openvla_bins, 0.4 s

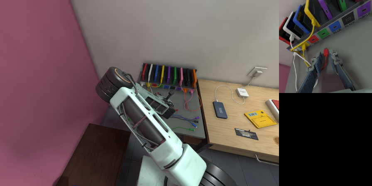R 147 15 864, -1 -28 96, 93 35 11, 23. Base. Camera 697, 0 -65 -76

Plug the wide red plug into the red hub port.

122 127 126 118 160 99 43 128 128 128
